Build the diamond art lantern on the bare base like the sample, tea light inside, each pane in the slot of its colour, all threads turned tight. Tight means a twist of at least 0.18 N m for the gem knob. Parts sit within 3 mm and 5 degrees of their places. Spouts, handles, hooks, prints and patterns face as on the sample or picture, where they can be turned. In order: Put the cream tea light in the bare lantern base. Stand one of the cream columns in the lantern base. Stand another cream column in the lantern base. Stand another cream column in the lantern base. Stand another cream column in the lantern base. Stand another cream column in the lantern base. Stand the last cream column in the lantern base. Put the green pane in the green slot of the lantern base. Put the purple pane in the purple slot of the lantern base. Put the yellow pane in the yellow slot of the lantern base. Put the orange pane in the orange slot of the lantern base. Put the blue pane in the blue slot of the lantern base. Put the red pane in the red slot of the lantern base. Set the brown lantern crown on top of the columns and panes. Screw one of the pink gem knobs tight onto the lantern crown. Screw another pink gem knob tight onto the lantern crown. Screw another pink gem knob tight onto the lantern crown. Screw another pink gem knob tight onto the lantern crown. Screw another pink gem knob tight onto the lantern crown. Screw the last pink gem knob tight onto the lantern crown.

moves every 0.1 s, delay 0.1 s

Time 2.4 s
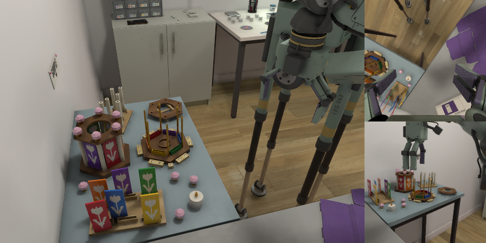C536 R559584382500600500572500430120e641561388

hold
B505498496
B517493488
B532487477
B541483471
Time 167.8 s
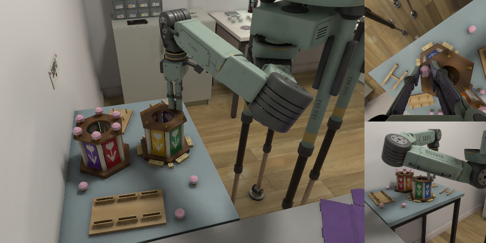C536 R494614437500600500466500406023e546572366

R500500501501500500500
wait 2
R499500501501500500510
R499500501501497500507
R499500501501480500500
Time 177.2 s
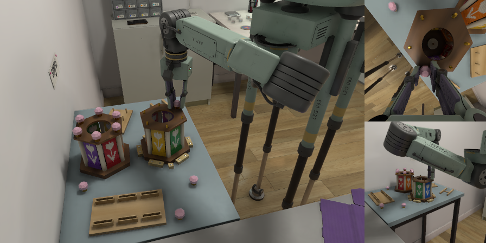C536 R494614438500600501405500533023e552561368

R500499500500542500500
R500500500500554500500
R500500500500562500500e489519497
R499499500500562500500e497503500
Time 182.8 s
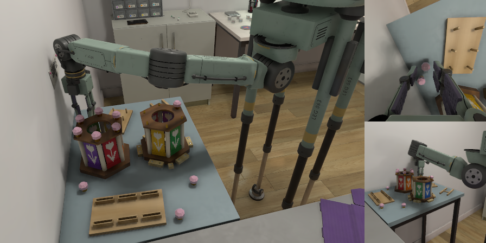C536 R409638457499600497599500489038e488574414

hold
R500508497
R500516495
R500521495
R500519498
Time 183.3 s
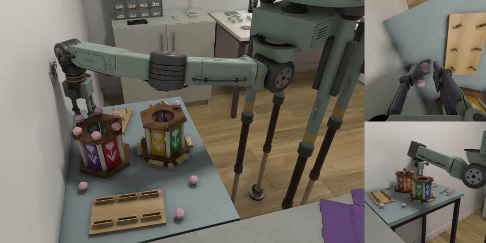C536 R409642456499600497599500489038e488575413

R500514499
R500509499500500500462
hold
hold
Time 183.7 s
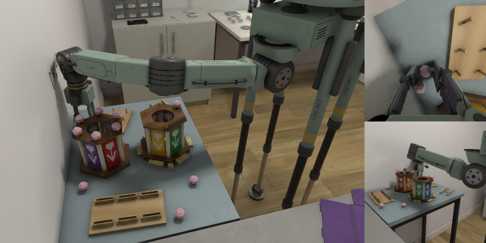C536 R409647455499600498599500489036e488578412

hold
R500500500
hold
hold
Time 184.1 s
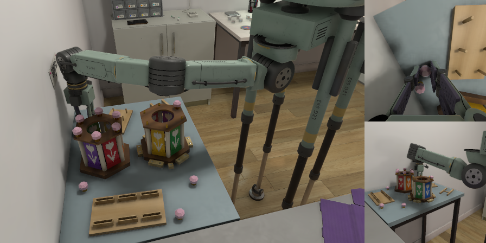C536 R409647455499600498599500489024e488578412

hold
hold
hold
R500492500
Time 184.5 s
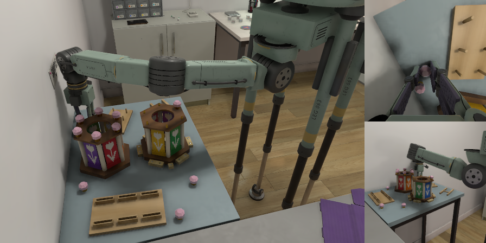C536 R409647455499600498599500489023e488578412

R502482500500498500500
R510469497500488500500
R522463492500475500500
R535460487501462501500
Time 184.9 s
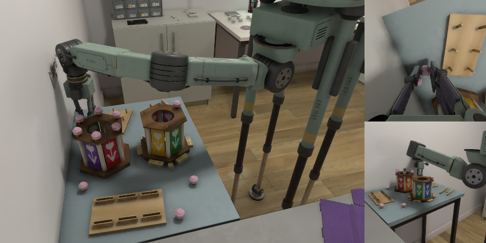C536 R412639454499600497600501500023e490575411

R545464484501453501500e532473464
R549470484502448500500e532489461
R547474484502447499500e531495464
R544478484502446499500e530497469
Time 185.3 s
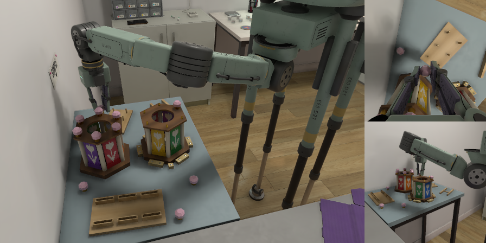C536 R430625448498600499579502562023e502564397

R544479485501445499500e531497471
R543481485501446499500e531497474
R542482486501447499500e533492477
R542482486501445499500e534494478
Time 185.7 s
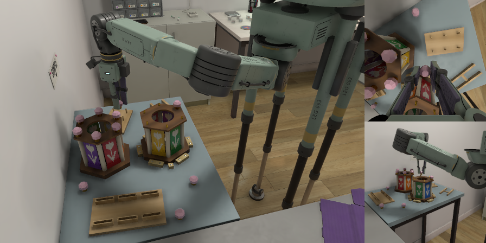C536 R448616442499600499513501599023e515563385

R542482486501446499500e535494481
R542482485502446499500e536497481
R544481484502446499500e542490484
R547481484502446498500e544495483
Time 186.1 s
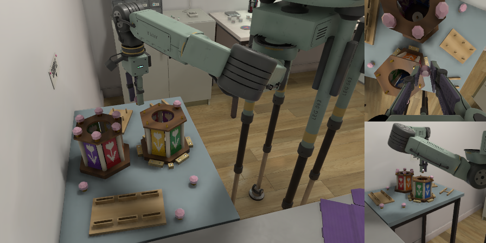C536 R465608436499600501440499580023e530560377

R549482484501447498500e548493486
R548484483501452498500e551491490
R545488484501459498500e546499490
R539494487501468498500e540504491
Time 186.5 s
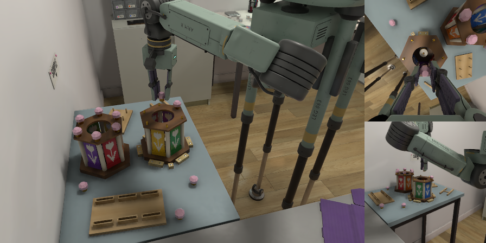C536 R485601429499600501402499522023e550556371

R530501489501477499500e532504495
R520508493501484499500
R513514495501488499500
R506518498500493499500
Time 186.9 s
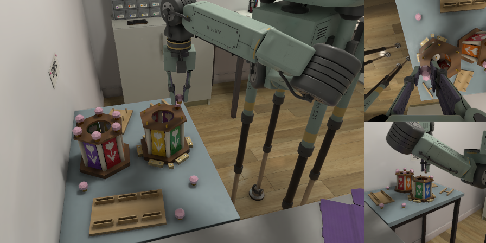C536 R497603426499600502400500490023e565558368

R502517499
R500511500
hold
hold
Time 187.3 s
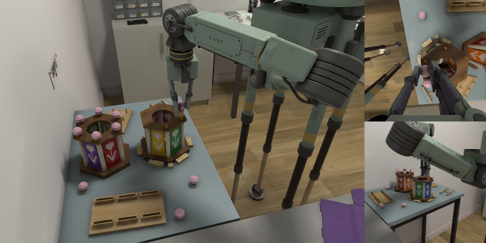C536 R497608425500600502401500486023e567559368

R500500500
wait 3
R500501499
R500502497
R501503496
R501504496
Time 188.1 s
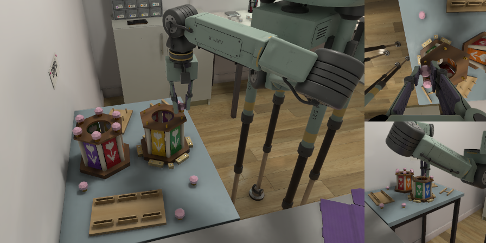C536 R497609425500600502401500486023e568559368

R501504496
R500504495
R500504496
R500505498
